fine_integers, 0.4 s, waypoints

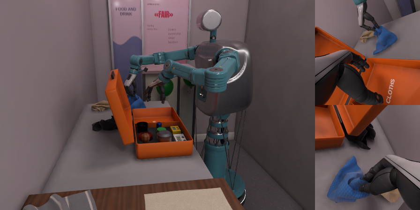R 566 -100 918, -27 -15 -95, 83 46 -31, 0, tips 15 37 126, 22 52 126, 4 51 127. L 453 167 955, 0 -1 -100, -79 62 -1, 74, tips 15 -2 124, 21 -92 125, 4 -91 125. Base. Camera 620 1407 1340, -13 -94 -31, -99 14 0
56641,-9954,91832,-15037,-25426,3995,0,1498,3700,12587,2158,5224,12613,430,5063,12704,45335,16696,95521,-13732,28255,-115,7448,1487,-210,12424,2140,-9168,12543,403,-9147,12523,0,0,0

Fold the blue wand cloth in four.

57169,-9305,97312,-14391,-27130,1667,34,1570,5187,12112,2011,4518,12407,428,4461,12402,45346,16707,95518,-13733,28252,-108,7451,1500,-224,12419,2136,-9257,12539,410,-9203,12521,1,28,0
